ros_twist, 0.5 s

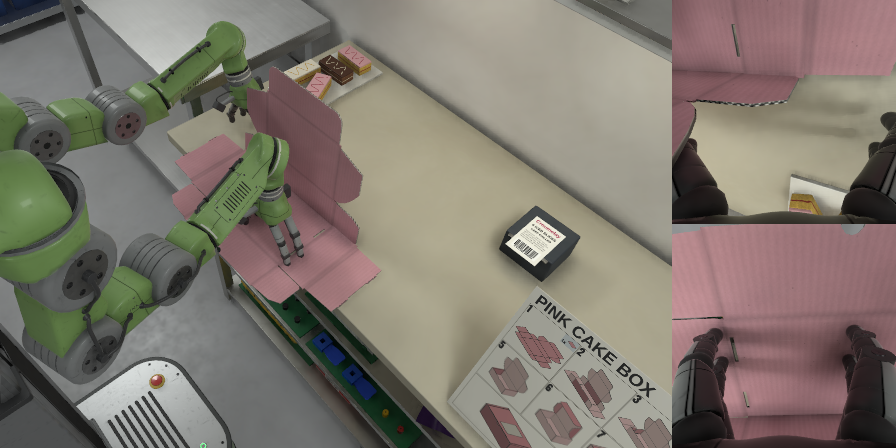R 488 -64 894, -3 -1 -100, -2 100 0, 126, tips 18 -74 147, 18 75 146, -18 78 145, -18 -76 146. L 652 198 924, 7 -29 -95, 0 96 -29, 126, tips 18 100 127, 18 -101 130, -18 -102 129, -18 102 129. Base. Camera 64 -734 1958, 41 45 -79, 75 -66 2

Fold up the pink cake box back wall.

right_twist: {linear: {x: 0.001, y: 0.000, z: 0.000}, angular: {x: 0.00, y: 0.00, z: 0.00}}
right_gripper: {position: 0.126}
right_thumb: {thumb_x: 0.000, thumb_y: 0.000, thumb_z: 0.000}
right_index: {index_x: 0.000, index_y: -0.004, index_z: 0.001}
right_middle: {middle_x: 0.000, middle_y: -0.006, middle_z: 0.003}
right_ring: {ring_x: 0.000, ring_y: 0.007, ring_z: 0.001}
left_twist: {linear: {x: 0.096, y: 0.137, z: -0.025}, angular: {x: 0.34, y: -0.41, z: 0.07}}
left_gripper: {position: 0.126}
left_thumb: {thumb_x: 0.000, thumb_y: 0.000, thumb_z: 0.000}
left_index: {index_x: 0.000, index_y: 0.000, index_z: -0.002}
left_middle: {middle_x: 0.000, middle_y: 0.000, middle_z: 0.000}
left_ring: {ring_x: 0.000, ring_y: 0.000, ring_z: 0.000}
cmd_vel: {linear: {x: 0.000, y: 0.000}, angular: {z: 0.000}}
